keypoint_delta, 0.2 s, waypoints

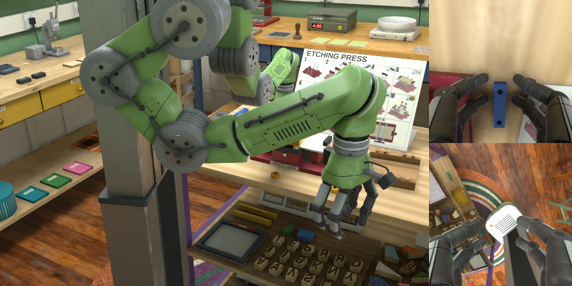R 219 519 723, 0 100 0, -79 0 -61, 48, tips 18 -32 146, 18 32 147, -18 32 146, -18 -32 147. L 220 698 1534, 0 100 0, 47 0 88, 35, tips 19 26 146, 18 -26 146, -18 -26 146, -18 26 146. Base. Camera 715, -2 43 90, 100 4 0

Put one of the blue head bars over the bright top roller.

R500500500503500502496500497t500499500i500500500m500500500r500500500 L499502500491500481510500517t500489500i500511500m500511500r500489500 B500500500
